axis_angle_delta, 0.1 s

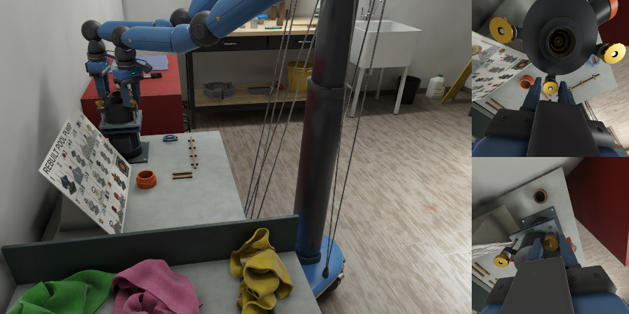R 671 -277 249, 0 0 -100, -25 -97 0, 35. L 566 -158 248, 0 0 -100, -75 -66 0, 36. Base. Camera 483 1106 724, -20 -84 -50, -97 23 1

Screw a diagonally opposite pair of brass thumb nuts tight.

right position: -0.1 0.0 0.1; rotation: 0.00 0.00 1.00 28.0
left position: 0.0 0.0 0.1; rotation: 0.00 0.00 1.00 28.0
base: 0.0 0.0 0.0
